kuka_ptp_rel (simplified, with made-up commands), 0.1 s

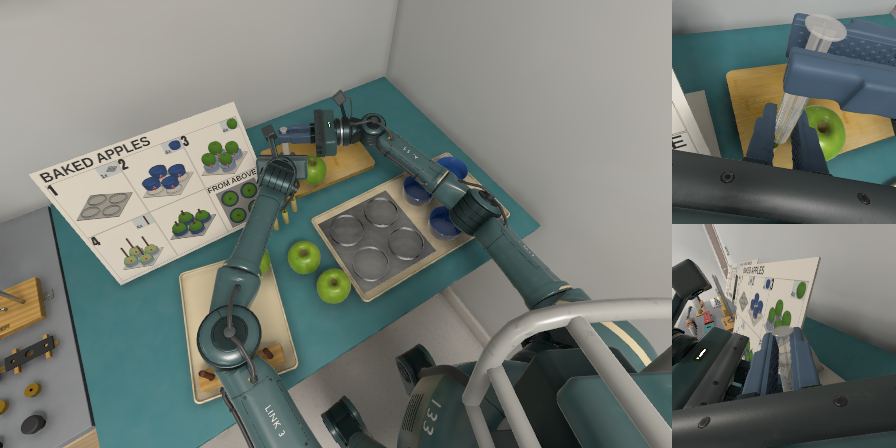R joints 79 15 -56 39 -42 45 -75, 736 -37 214, 47 88 -1, 88 -47 -2, 13. L joints 99 7 -101 52 -96 34 23, 733 -36 140, 70 -42 -57, -52 -85 0, 15. Torso joints 250. Base. Camera 195 177 774, 42 -29 -86, -54 -84 2

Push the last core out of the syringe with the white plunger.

R: GRIP(0.0)
L: GRIP(0.0)
